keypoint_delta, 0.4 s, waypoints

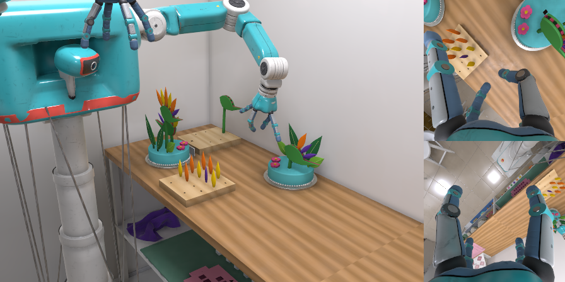R -193 134 907, 0 100 0, 83 0 56, 126, tips 0 -73 123, 72 0 123, 0 72 123, -72 0 123. L 153 490 1347, -17 97 19, 81 2 59, 24, tips 0 19 123, 95 0 110, 0 -19 123, -96 0 109. Base. Camera 738, 0 37 93, 100 1 0

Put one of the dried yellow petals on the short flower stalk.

R500500500500500500500500500t500500500m500500500 L369574493497499502504500508t500500500i502500498m500500500r500500500 B500500500
